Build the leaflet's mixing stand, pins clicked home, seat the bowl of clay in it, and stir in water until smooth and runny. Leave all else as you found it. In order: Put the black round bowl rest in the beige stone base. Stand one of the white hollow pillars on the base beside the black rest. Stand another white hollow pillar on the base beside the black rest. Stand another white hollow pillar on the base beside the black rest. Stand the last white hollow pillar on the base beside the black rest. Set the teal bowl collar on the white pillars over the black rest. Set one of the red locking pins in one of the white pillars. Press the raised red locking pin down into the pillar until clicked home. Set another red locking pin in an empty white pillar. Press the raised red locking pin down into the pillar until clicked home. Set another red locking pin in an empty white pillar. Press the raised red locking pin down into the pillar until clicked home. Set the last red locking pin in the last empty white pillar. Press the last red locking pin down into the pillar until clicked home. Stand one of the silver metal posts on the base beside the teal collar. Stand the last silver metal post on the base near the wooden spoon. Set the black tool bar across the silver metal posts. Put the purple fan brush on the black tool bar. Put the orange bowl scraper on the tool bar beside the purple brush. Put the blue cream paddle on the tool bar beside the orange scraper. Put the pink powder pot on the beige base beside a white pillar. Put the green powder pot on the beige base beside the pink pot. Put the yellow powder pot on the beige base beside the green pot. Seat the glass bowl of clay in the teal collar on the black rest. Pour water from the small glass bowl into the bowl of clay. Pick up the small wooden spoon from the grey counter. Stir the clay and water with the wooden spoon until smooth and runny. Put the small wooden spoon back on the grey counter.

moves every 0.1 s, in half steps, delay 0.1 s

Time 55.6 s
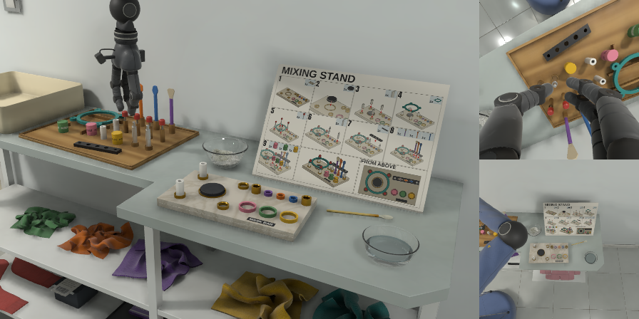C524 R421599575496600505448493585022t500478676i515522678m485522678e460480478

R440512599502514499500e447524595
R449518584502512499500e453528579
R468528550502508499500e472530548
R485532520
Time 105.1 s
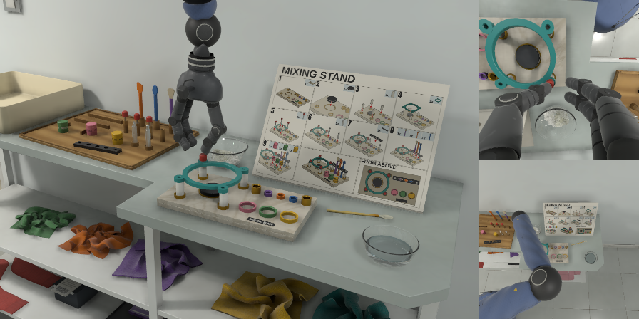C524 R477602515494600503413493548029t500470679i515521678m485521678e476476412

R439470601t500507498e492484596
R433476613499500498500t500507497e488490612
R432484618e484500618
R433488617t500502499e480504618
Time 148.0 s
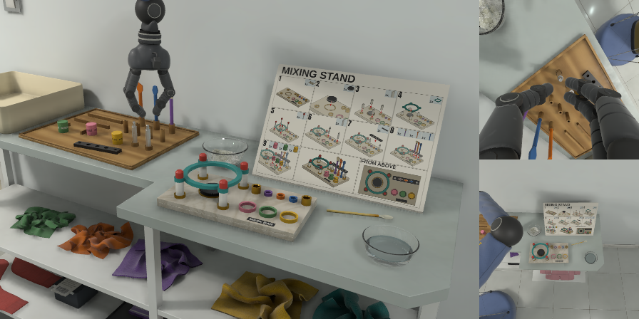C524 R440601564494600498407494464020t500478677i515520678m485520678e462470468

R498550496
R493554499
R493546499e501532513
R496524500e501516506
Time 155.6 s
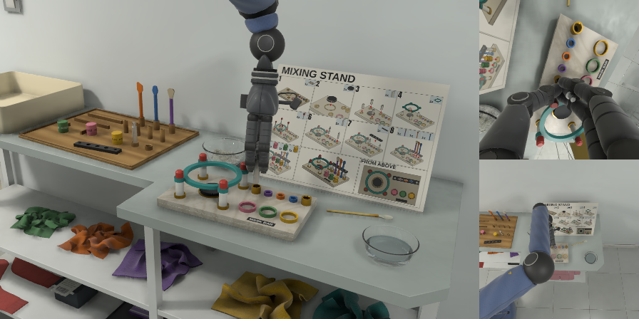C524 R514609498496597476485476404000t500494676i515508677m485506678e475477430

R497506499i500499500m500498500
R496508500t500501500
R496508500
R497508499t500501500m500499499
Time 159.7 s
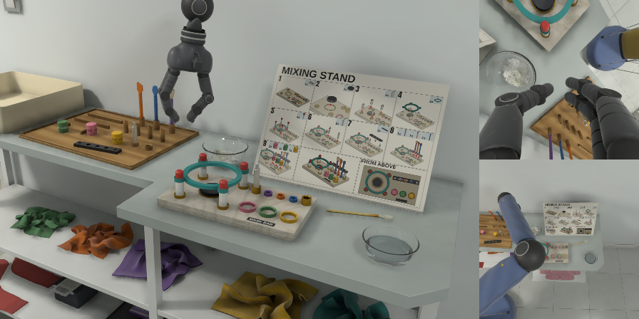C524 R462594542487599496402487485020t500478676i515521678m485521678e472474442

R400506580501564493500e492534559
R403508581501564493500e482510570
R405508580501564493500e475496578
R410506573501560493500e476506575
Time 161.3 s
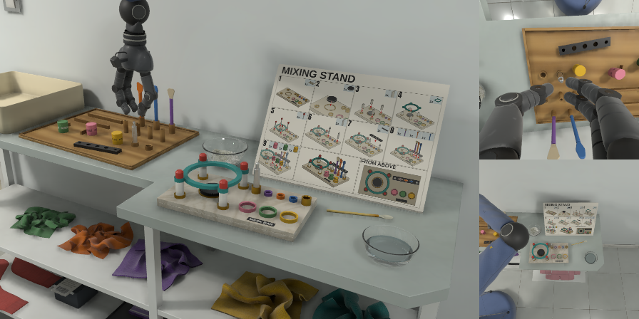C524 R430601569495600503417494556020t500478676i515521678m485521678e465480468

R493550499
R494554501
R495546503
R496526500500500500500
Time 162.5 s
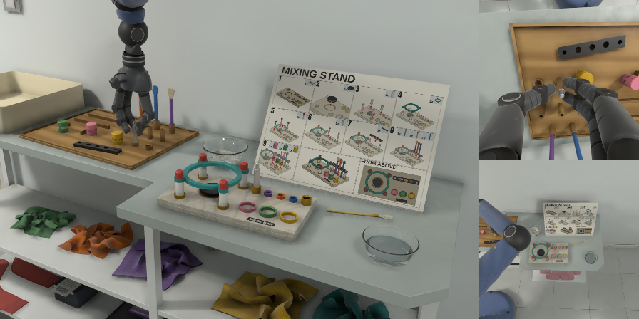C524 R428614568495600503417494556011t500483676i515515678m485515678e466490470

Ri500495500m500495500
Rt500504501i500495500m500495500
Rt500504501i500495500m500495500
Rt500500499i500499500m500499500
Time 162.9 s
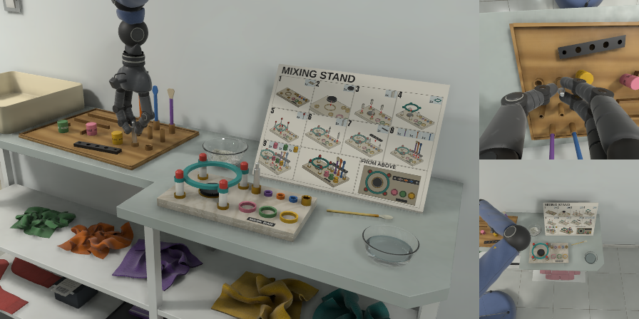C524 R428614568495600503417494556002t500486677i515510679m485510679e466490470

Rt500502498i500498498m500498498
Rt500505496i500496497m500496497
hold
R497486499i500496499m500496499
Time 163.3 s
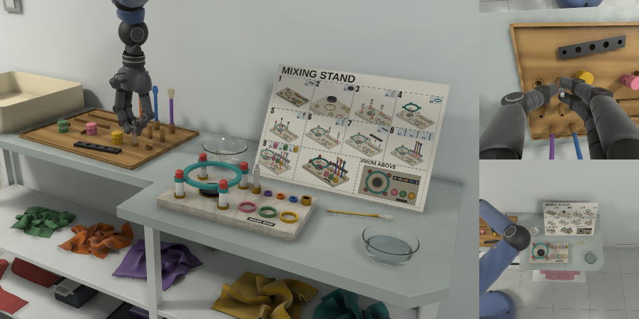C524 R429614568495600503417494556000t500488675i515509677m485509677e466490470

R497466499m500496499e497478499
R506448495t500504499
R520438482
R548446460
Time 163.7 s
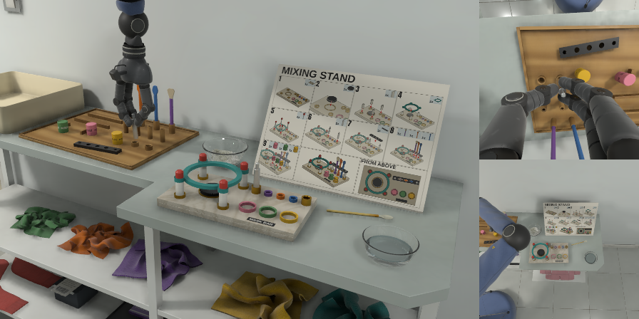C524 R431605566495600503417494556000t500488675i515508677m485508677e466484466

R576460440e524476425
R596476426t500504499e528484409
R602480421e527488406
R601482419e523492408
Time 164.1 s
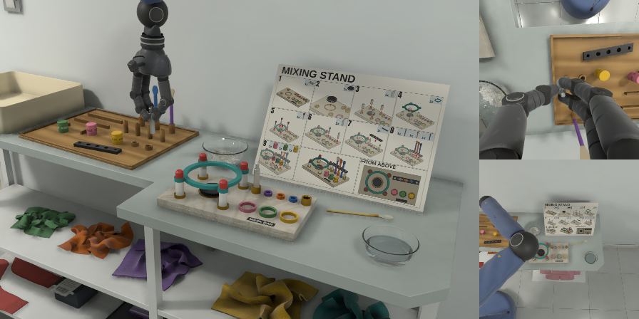C524 R446600555495600504417494556000t500488676i515508677m485508677e470480453

R600478422e518492412
R600480422e516496415
R600484422e512496422
R602486421e508494423
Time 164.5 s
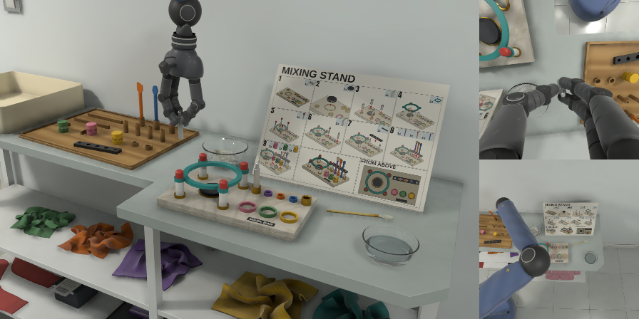C524 R471596536495600504417494556000t500488676i515508677m485508677e475477429

R602488421e506500429
R602492421e505506436
R601494419e503504441
R600496420e502506448
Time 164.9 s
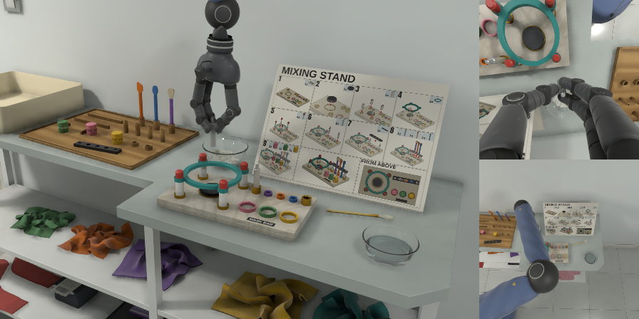C524 R493595519495600504417493556000t500488676i515508677m485508677e476477414

R600498422e500504453
R601502419
R600502422
R601504419
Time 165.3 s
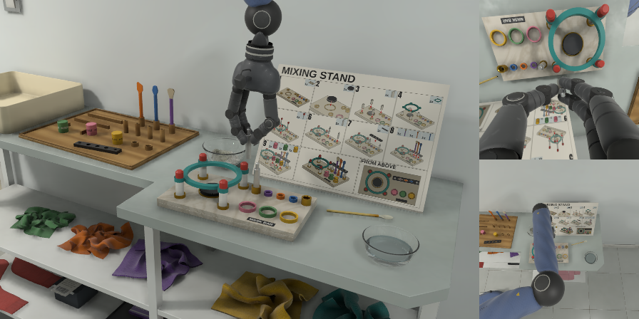C524 R512595504495600504417493556000t500488676i515508677m485508677e476477406

R600504422e501510484
R597504424e501506493
R589504432499500498500
R569506445
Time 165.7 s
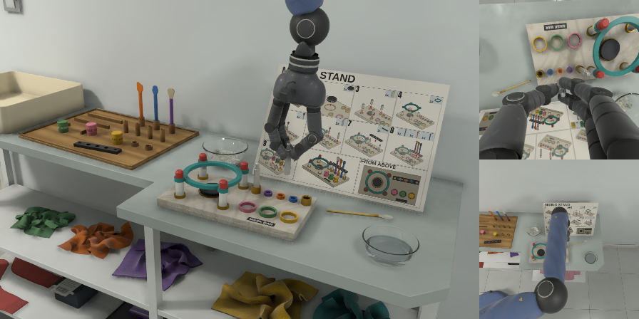C524 R533597488494600504417493556000t500488676i515508677m485508677e476479400

R543510464
R518510483499500498500
R504506494
hold
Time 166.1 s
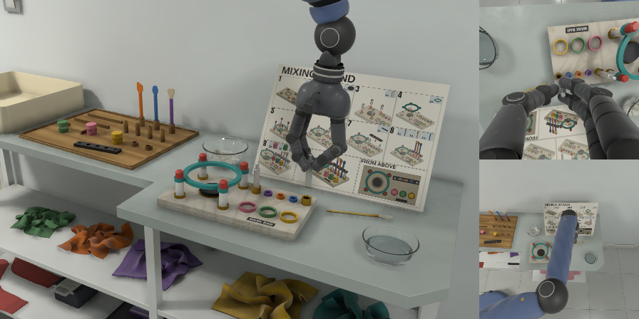C524 R542600481494600504417493556000t500488676i515508677m485508677e476481399

hold
hold
R498504501
R498514501
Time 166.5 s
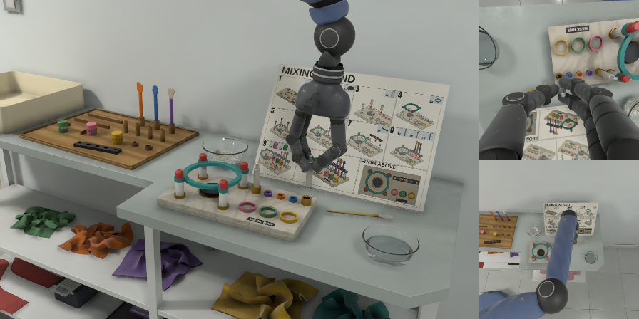C524 R542600481495600503417494556000t500488676i515508677m485508677e476481399

R496518502
R496516502
R496512500
R497508499
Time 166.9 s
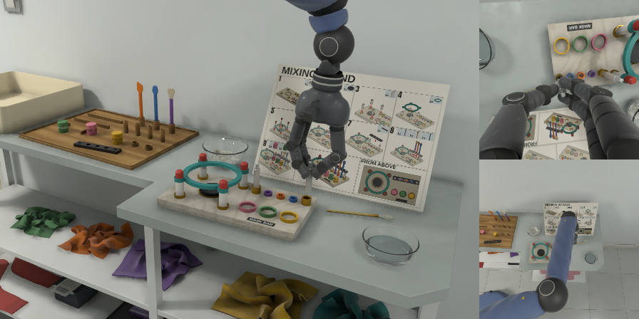C524 R542604482495600503417494556000t500488676i515508677m485508677e477483400

R497506499
R496506502
R496506502
R496508500
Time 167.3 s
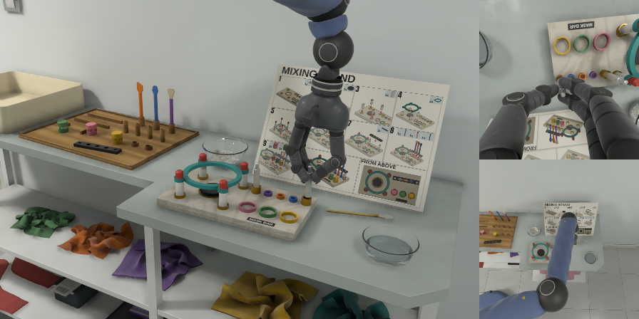C524 R542607482495600503417494556000t500488676i515508677m485508677e477485400

R497510499
R497512499
R496514500
R496512500
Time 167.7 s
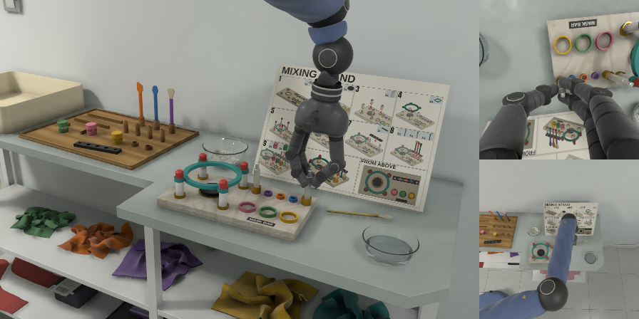C524 R542609481495600503417494556000t500488676i515508677m485508677e477486401

R497506499
hold
hold
R496498502
hold
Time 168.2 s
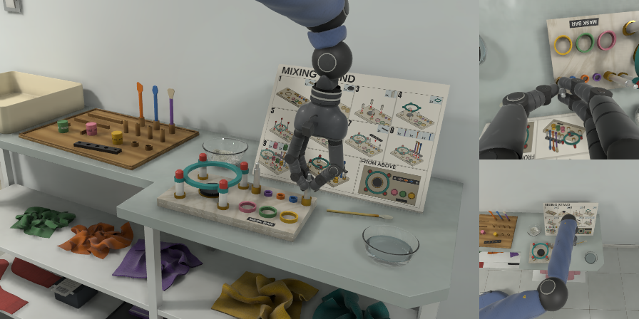C524 R542611481495600503417494556000t500489676i515508677m485508677e477487401

Rt500494503i500508504m500508504
Rt500467509i500524507m500524507
Rt500438506i500554507m500554507
Rt500434500i500571499m500571499
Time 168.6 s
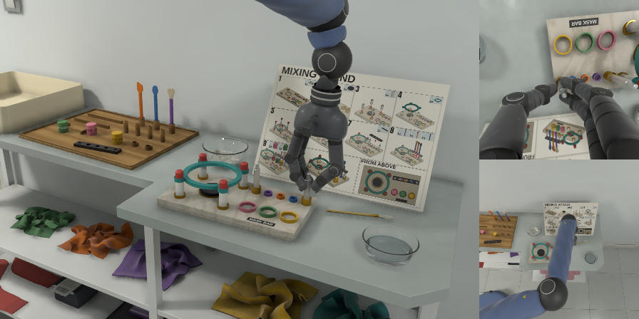C524 R542611481495600503417494556029t500471682i515522683m485522683e477487401

Rt500457495i500555495m500549497
Rt500476494i500532493m500528495
Rt500487496i500515495m500516495
Rt500492497
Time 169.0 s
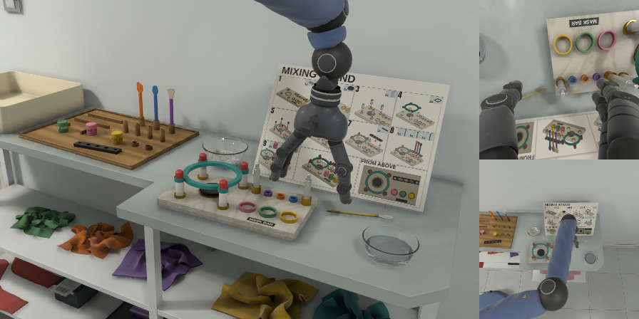C524 R542611482495600503417494556146t500414679i515585680m485581682e477487401

Rt500494497
hold
Rt500499500
Rt500503501i500499500m500499500
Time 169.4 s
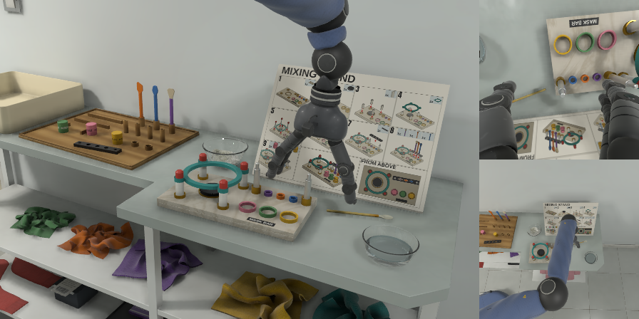C524 R542611482495600503417494556153t500407676i515590678m485590678e477487401

R497480499t500512501i500490500m500490500e500490515
R497460499t500512500i500488500m500488500e499480512
R487438506500496500500t500510499i500489499m500490499e497474508
R472430511501492502500t500508499i500490499m500490499
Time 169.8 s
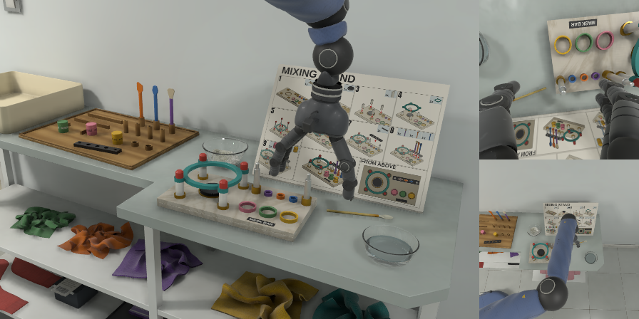C524 R542606481495600503417494556139t500418677i515580679m485579679e477483400

R444442526499480503500t500507500i500489500m500490500
R409466542500468504500t500506500i500488500m500489500
R386484553499458507500t500506500i500488500m500488500
R379488557500456509500t500507500i500488500m500489500e498482525
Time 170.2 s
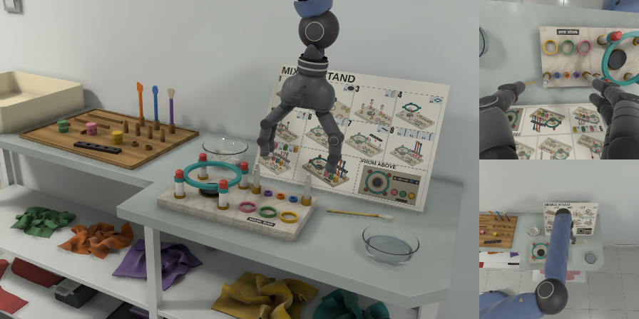C524 R528597488493600502409492540118t500427677i515566678m485568678e475478399

R376490560502454508500t500508500i500488500m500489500
R373490559502454508500t500508500i500489500m500489500
R375490558500454509500t500509500i500495500m500495500
R376492560500456509500t500509500i500496500m500495500e500488551
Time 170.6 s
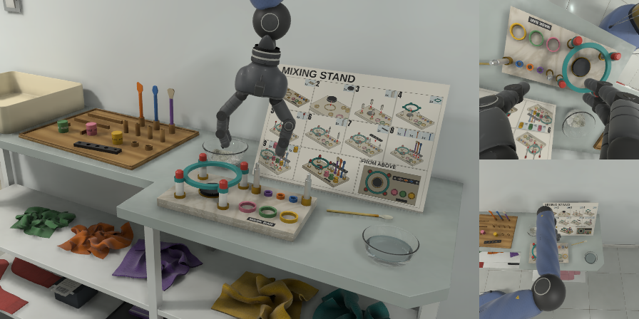C524 R506595499488599500401489513098t500435677i515554678m485556678e475474403

R374496561502456508500t500509500e498488558
R373498559502454510500t500498500m500499500e497490561
R373500559500454509500t500501500i500496500m500496500e496494572
R375502558499454507500t500503500i500499500m500499500e493492580
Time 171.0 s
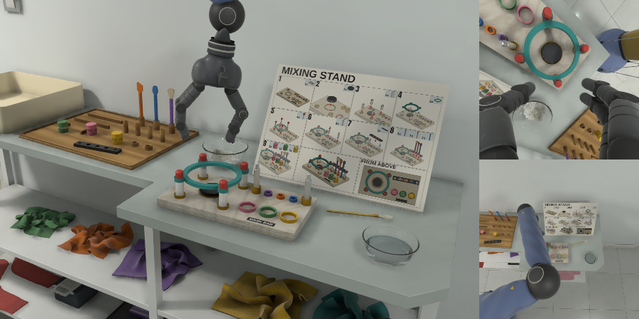C524 R477595512484599495404483476087t500442677i515551678m485552678e474470418

R374504561497456508500i500501500e490494593
R376504560497456508500t500504500e486496602
R376508560496456506500t500501500i500499500m500499500e482500608
R375512558496456506500i500501500m500501500e476500613
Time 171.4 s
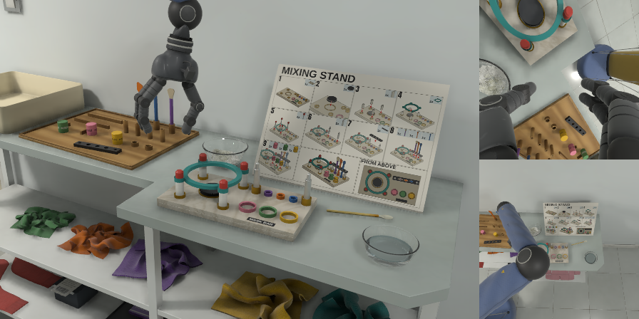C524 R452596525483598487418478448082t500446677i515550678m485550678e471468439

R375514558496456506500t500502500
R375516558496456506500i500501500
R377516558496456506500
R375516558496456506500e447504627
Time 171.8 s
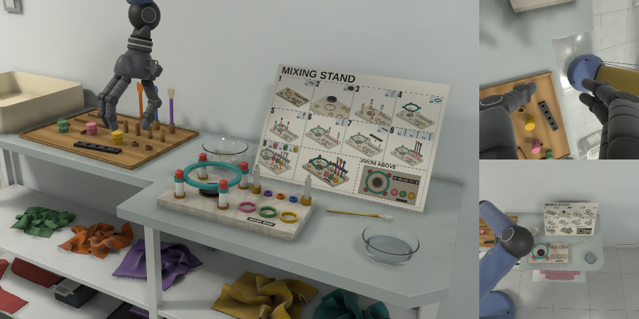C524 R430599535484597480436474428081t500447677i515551678m485551678e466468457

R380514556495458504500
R391512551495462504500
R418516538497470504500
R451522523499482503500
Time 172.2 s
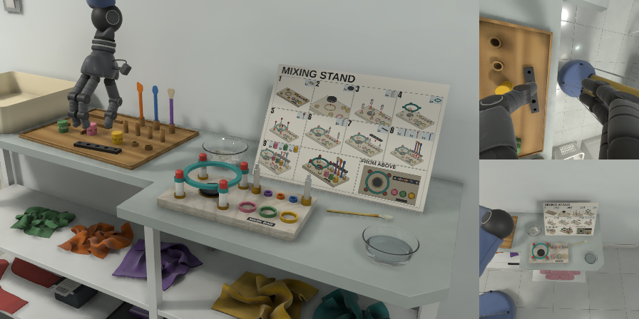C524 R406603546489595472461470413080t500448677i515551678m485551678e454468483

R477518508
R492508502501498502500
hold
hold
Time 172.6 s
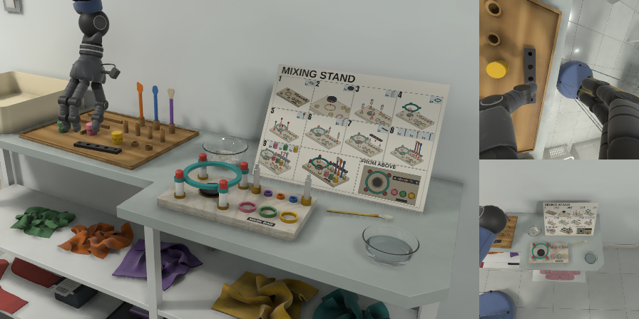C524 R399607550490595470470469410080t500448677i515551678m485551678e451471490

hold
hold
R496516500
R496534500
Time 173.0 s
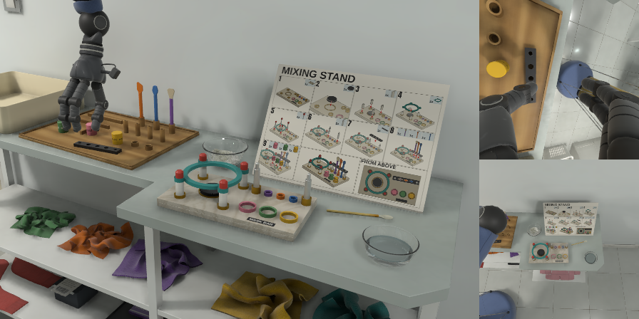C524 R399607550490595470470469410080t500448677i515551678m485551678e451472490

R496542500
R498536501
R498528501
R497518499
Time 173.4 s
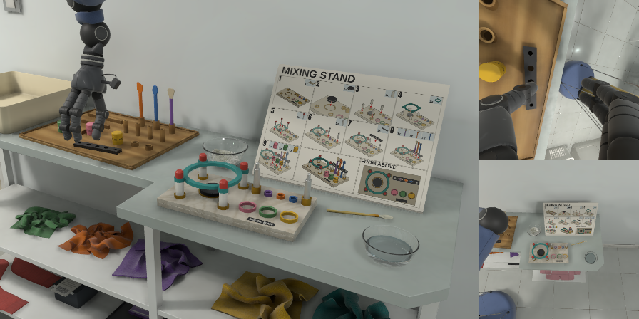C524 R399615550490595470470468410080t500448677i515551678m485551678e451478492

R497512499
R497510499
hold
Rt500499500
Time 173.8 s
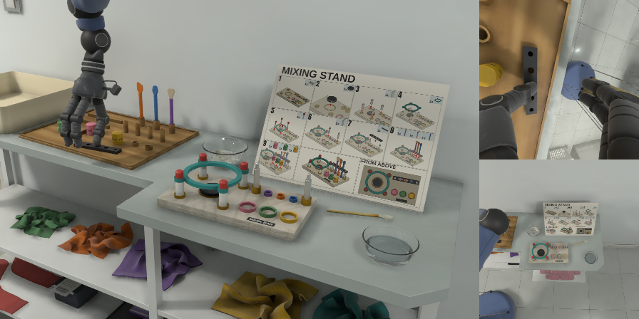C524 R399618550490595471470469410079t500449677i515551678m485551678e451479492

R496502500
Rt500498500
hold
R497500499t500497500
R498500501
R498500510t500497500e493498510
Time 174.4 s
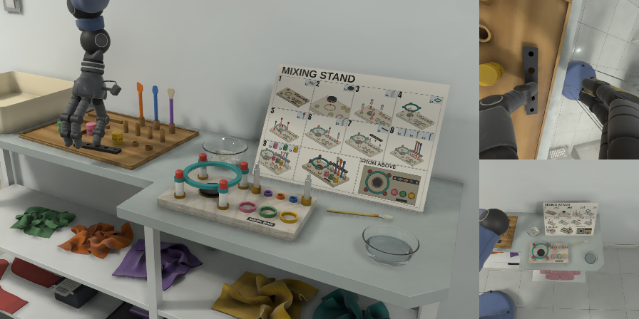C524 R399618550490595471470469410079t500449676i515551678m485551678e451479492

R498500519
R497500528t500496500
R498500529
R499500527
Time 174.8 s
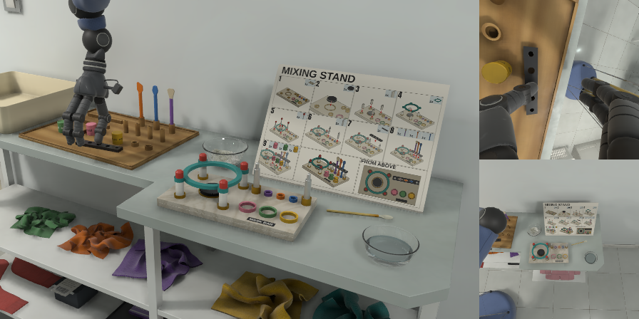C524 R399618555490595471470469410080t500449676i515551678m485551678e449479496

R498500523
R498494514500500500500
R496488506
R498476501t500499501
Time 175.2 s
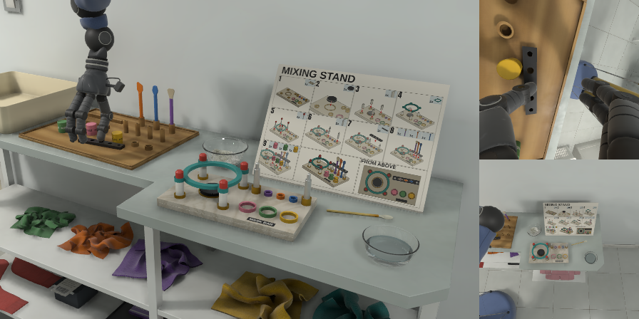C524 R400617558490595471469469410083t500446676i515551678m485551678e447479497

R497470499t500502500
R498476501
hold
hold
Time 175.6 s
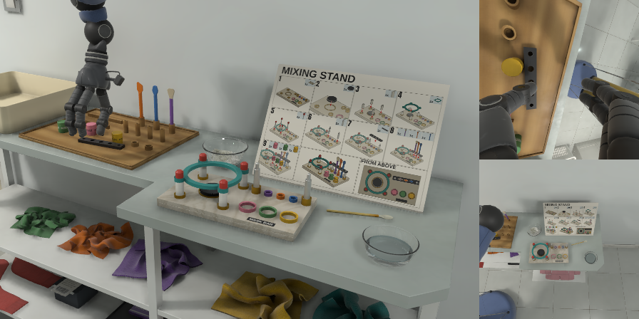C524 R400613558490595471470469410081t500447676i515551678m485551678e447476496

hold
R497498499
hold
R497498499
hold
R497500499
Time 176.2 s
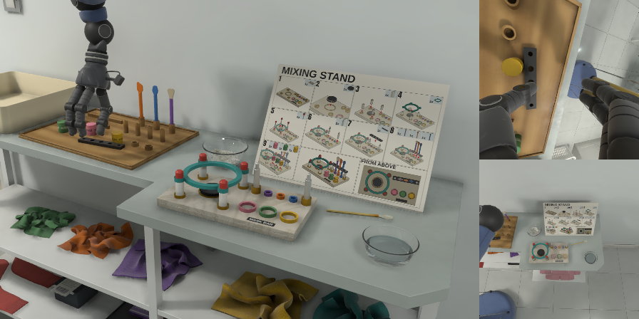C524 R400613558490595471470469410081t500448676i515551678m485551678e447476496

hold
hold
R498492505505500497500t500504500i500496500m500496500
R501488513513502494500t500511491i500488488m500488488
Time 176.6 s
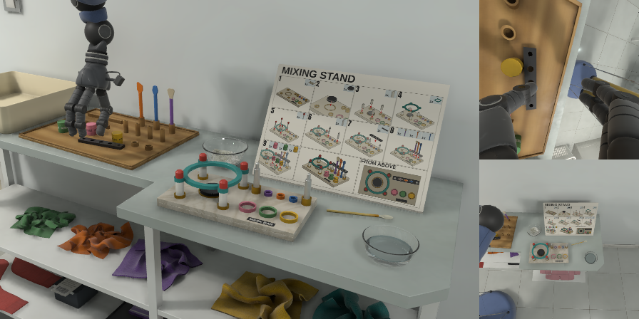C524 R400613558490595472469470410080t500448676i515550678m485550678e448476496

R505490524523502492500t500512488
R509496533532502489500t500512484i500488484m500487484
R511500537536502488500t500511489i500489491m500489491
R509504533534504488500i500490494m500490494
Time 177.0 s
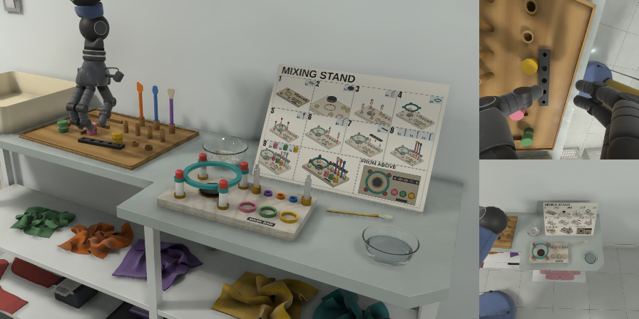C524 R402612565497600491467491406047t500464661i515534662m485533662e452474489

R505510524523502492500i500497498m500498498e514506482
R500514513512500497500t500502499i500497499m500497499
R499510507t500503500
R498504501502502499500t500494505i500497500m500497500
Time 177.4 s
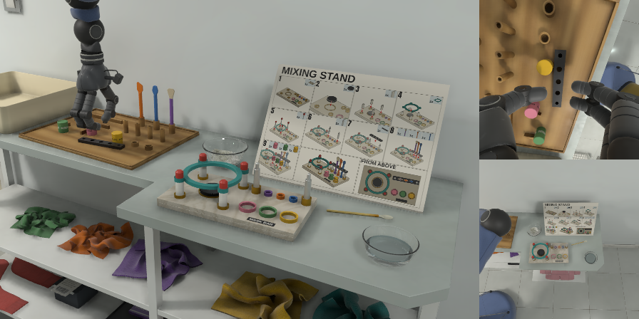C524 R403615569501600502466502406037t500469658i515528660m485529660e454476488

Rt500501501i500500501m500499500
Rt500503499i500499500m500499500
R497500499t500508496i500498499m500498499
R496512500t500502499i500499500m500499500
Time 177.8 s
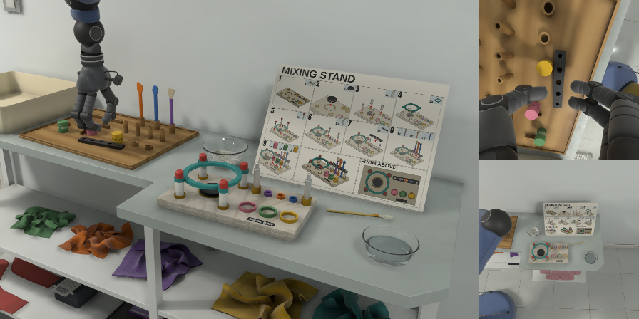C524 R403615569501600502465503406033t500471659i515527660m485527660e454476487

R496528500500502500500m500500501
R496540502m500501501
R498546501i500501500
R498546501
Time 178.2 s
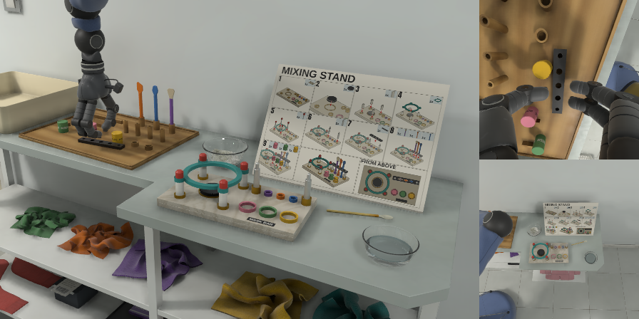C524 R403623569501600502464502407033t500471659i515527660m485527661e454482489

R498540501
R496524500
hold
hold
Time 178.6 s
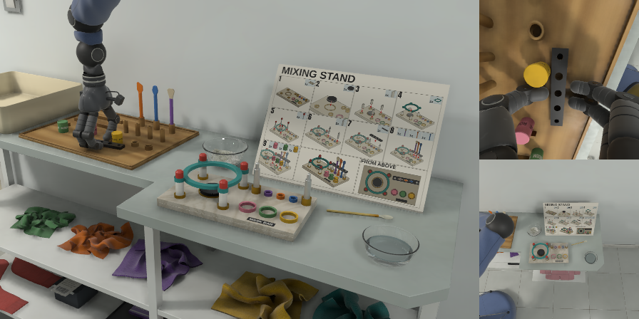C524 R403629569501600502464502407034t500471659i515527660m485527660e454486490

hold
R498500501
R498502501
Re497500504
R498502501
R498502501
